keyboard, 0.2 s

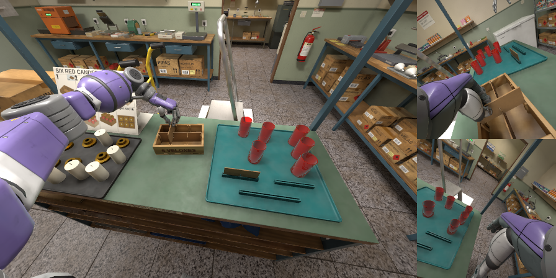R 437 201 125, 0 100 0, 32 0 95, 96, tips 15 -12 123, 21 106 124, 4 106 125, -13 107 122. L -163 403 489, 9 99 -11, -99 9 -7, 0, tips 15 -40 124, 23 -52 125, 7 -53 125, -10 -43 56. Base. Camera 508, 0 72 70, 100 0 0

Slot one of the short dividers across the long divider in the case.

L> f2 w1 i1
